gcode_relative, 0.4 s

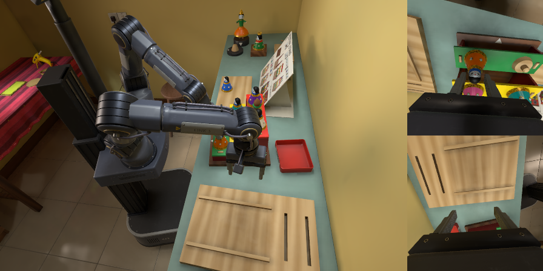R 469 -409 1022, 0 1 -100, -93 36 0, 86. L 420 -143 953, 33 -6 -94, 19 98 0, 42. Base. Camera 361 -833 1670, -1 69 -72, 99 -11 -12

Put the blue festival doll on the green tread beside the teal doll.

T2 G91 G1 X-9.0 Y5.1 Z27.5
